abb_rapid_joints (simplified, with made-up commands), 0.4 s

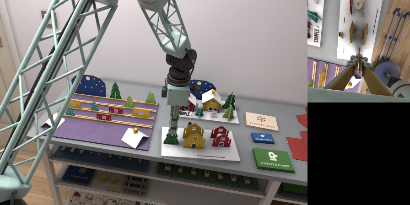R joints 30 34 111 0 36 52, 642 -360 104, 0 0 -100, -99 -14 0, 1. Torso joints 56. Camera -255 -398 857, 81 12 -57, 18 -98 5
MoveAbsJ [30.3,33.9,110.5,-0.5,35.6,52.2], v10, fine, tool0;
g_MoveTo 1.4;
Set_torso [56.0];

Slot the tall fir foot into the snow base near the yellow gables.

MoveAbsJ [30.5,34.0,110.6,0.2,35.4,51.4], v10, fine, tool0;
g_MoveTo 16.4;
